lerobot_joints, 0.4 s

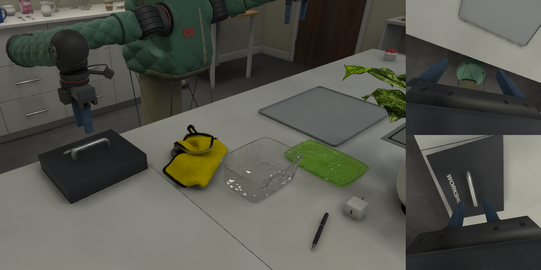R joints 122 95 -108 91 87 -103 -89, 560 -854 148, 0 0 -100, 100 -8 0, 40. L joints 114 41 -90 114 -67 97 -105, 634 97 306, 0 0 -100, 0 -100 0, 110. Torso joints 464. Base. Camera 1334 -1222 573, -59 64 -50, 73 68 0
{"right_j1.pos": 121.9, "right_j2.pos": 94.6, "right_j3.pos": -108.5, "right_j4.pos": 91.1, "right_j5.pos": 87.4, "right_j6.pos": -102.8, "right_j7.pos": -88.9, "right_grip.pos": 37, "left_j1.pos": 114.3, "left_j2.pos": 40.9, "left_j3.pos": -89.6, "left_j4.pos": 114.3, "left_j5.pos": -66.6, "left_j6.pos": 97.0, "left_j7.pos": -105.1, "left_grip.pos": 100, "t1.pos": 463.7, "forward.pos": 0.0, "left.pos": 0.0, "turn_left.pos": 0.0}

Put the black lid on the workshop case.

{"right_j1.pos": 122.4, "right_j2.pos": 93.4, "right_j3.pos": -105.4, "right_j4.pos": 87.4, "right_j5.pos": 87.0, "right_j6.pos": -106.3, "right_j7.pos": -91.6, "right_grip.pos": 37, "left_j1.pos": 114.3, "left_j2.pos": 40.9, "left_j3.pos": -89.5, "left_j4.pos": 114.3, "left_j5.pos": -66.6, "left_j6.pos": 97.0, "left_j7.pos": -105.1, "left_grip.pos": 100, "t1.pos": 463.6, "forward.pos": 0.0, "left.pos": 0.0, "turn_left.pos": 0.0}
